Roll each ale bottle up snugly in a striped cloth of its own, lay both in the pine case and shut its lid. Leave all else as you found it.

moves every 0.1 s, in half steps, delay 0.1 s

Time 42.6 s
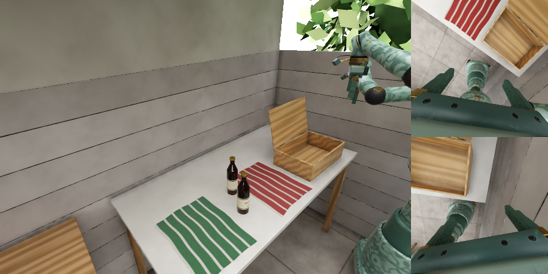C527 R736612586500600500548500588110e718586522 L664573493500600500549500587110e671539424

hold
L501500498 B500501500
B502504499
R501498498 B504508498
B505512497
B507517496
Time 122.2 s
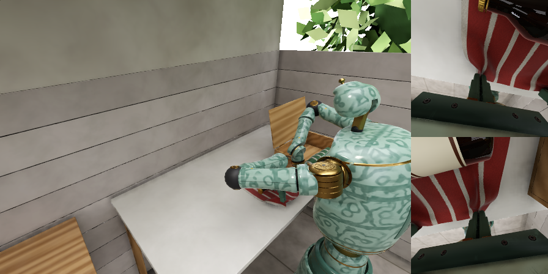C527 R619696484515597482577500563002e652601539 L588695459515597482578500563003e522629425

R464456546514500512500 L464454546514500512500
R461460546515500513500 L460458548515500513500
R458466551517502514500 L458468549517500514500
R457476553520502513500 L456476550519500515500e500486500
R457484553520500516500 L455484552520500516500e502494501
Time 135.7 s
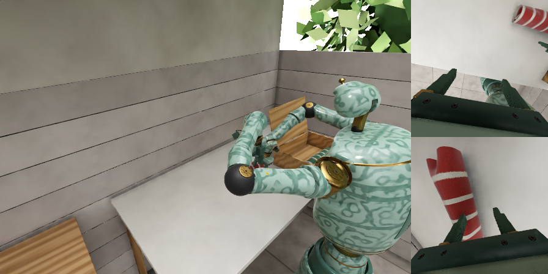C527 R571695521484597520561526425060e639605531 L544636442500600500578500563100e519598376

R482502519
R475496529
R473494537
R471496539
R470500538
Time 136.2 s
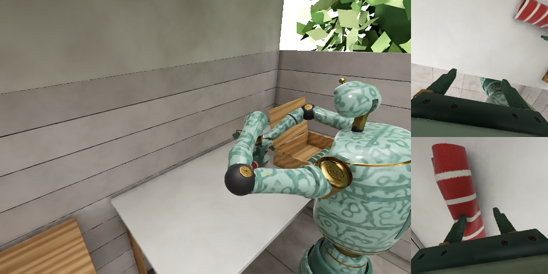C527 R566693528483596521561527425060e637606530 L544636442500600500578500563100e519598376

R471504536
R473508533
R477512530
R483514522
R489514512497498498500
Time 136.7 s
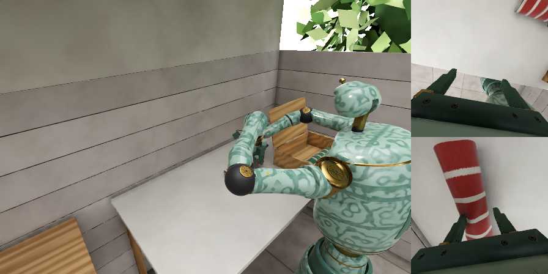C527 R559693537483596522560528425061e634610528 L544636442500600500578500563100e519598376

hold
R501512498
hold
hold
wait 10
R498506503495500497539
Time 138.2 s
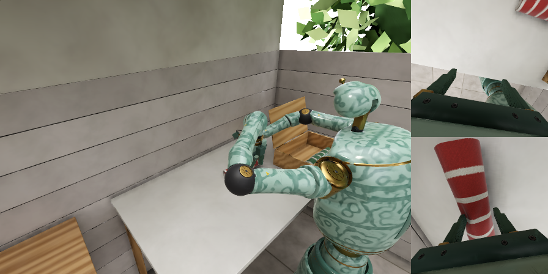C527 R557693538482596522561528426061e633612527 L544636442500600500578500563100e519598376

R491504510493500496500
R485510519493500496500
R487522515
R487532515497500498500
R488532514
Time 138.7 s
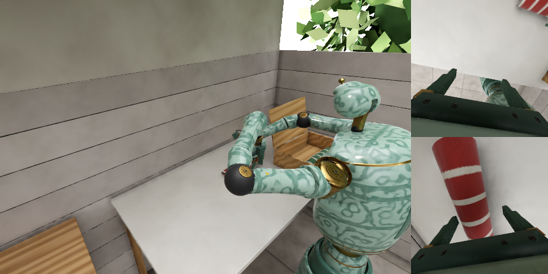C527 R554697542485597518561523425100e629619523 L544636442500600500578500563100e519598376

R489526512498500499500
R493518510
R497510505
R499502502
hold
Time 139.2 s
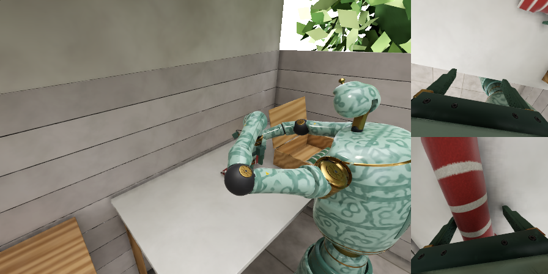C527 R552702544486598517561522424100e626625519 L544636442500600500578500563100e519598376

hold
R500500500500500500460
R500500500500500500460
R501500498500500500460
R502500497500500500460
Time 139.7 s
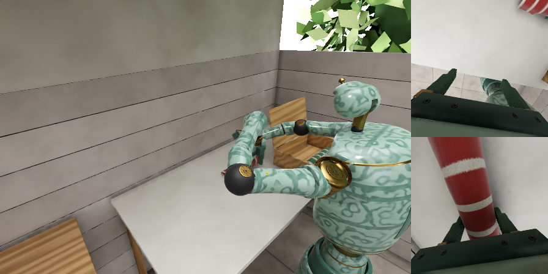C527 R552702544486598517562522424062e626625519 L544636442500600500578500563100e519598376

R501498498500500500490
R501498498500500500490
R501498498500500500490
hold
hold
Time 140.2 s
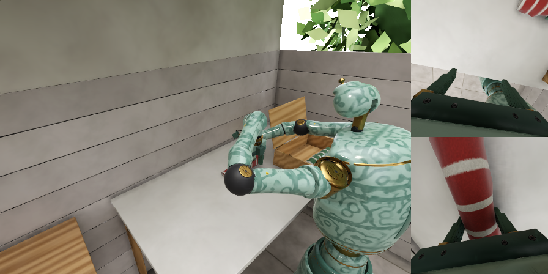C527 R552702544486598517562522424061e626625519 L544636442500600500578500563100e519598376

hold
hold
hold
R499474494
R499446487
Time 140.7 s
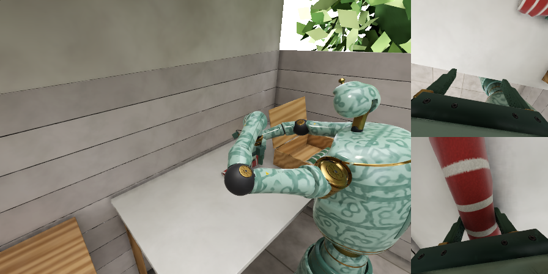C527 R552702544486598517562522424061e626625519 L544636442500600500578500563100e519598376

R512416472500500500500
R532402449
R549402434500502500500
R560408425
R565414421499502497500
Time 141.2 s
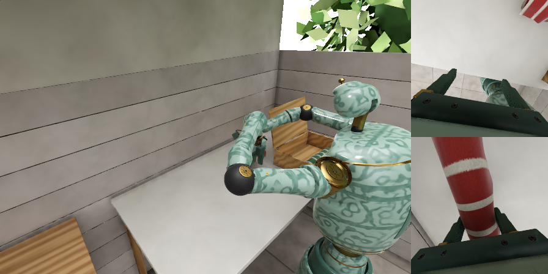C527 R559681533486598517561522424061e633606527 L544636442500600500578500563100e519598376

R567414419499502497500
R567414419499504497500
R568412421e541424494
R575416432e548428494
R586422452500502500500e565432500
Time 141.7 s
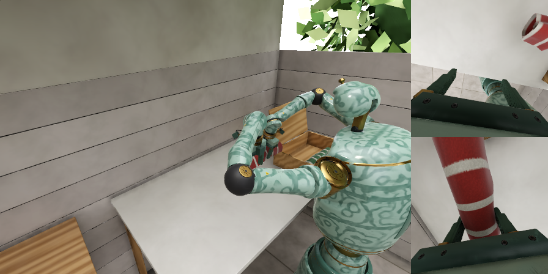C527 R578658511487598517560521423061e648581529 L544636442500600500578500563100e519598376

R600444498e589454519
R611468546e612476535
R614488577e626494539
R610494587
R611496589
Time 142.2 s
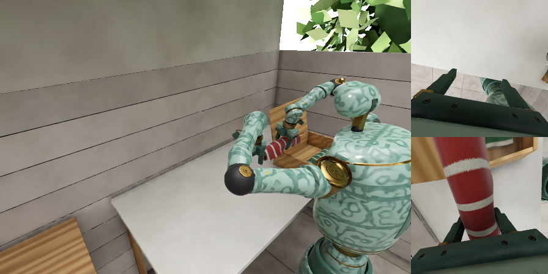C527 R603651519486598516559521422061e671575535 L544636442500600500578500563100e519598376

R609496588
R609498588
R611498589e630562504
R610496591e626582499
R610498591e615580486
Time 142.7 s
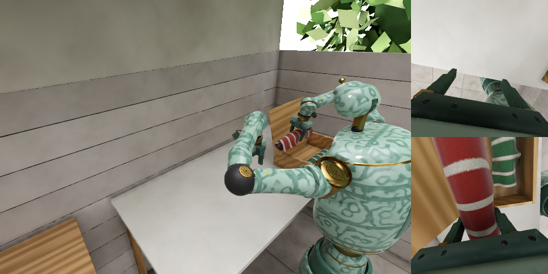C527 R634651544486598516559521422061e713589538 L544636442500600500578500563100e519598376

R609498588e599572475
R609498588e585572471
R598514583e564566473
R581536574
R551560554
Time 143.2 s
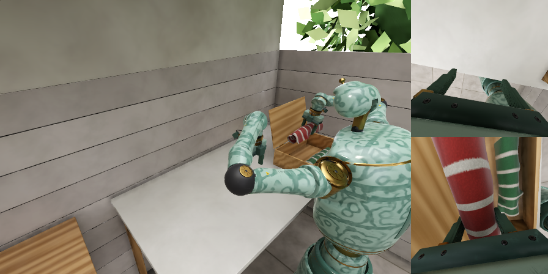C527 R659655565486598517559521422061e734606531 L544636442500600500578500563100e519598376

R521574533
R502582518499500497500
R495580511
R493578510
R494576508
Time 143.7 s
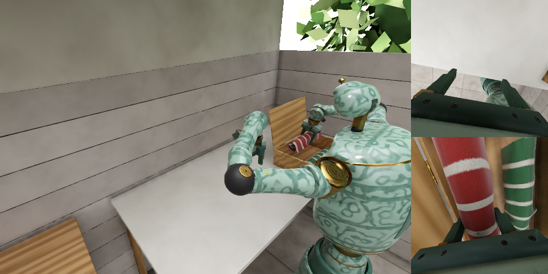C527 R661676571488598516559521422061e733611533 L544636442500600500578500563100e519598376

R494574508
R496570507
R499556502e487522508
R503542495
R508530491
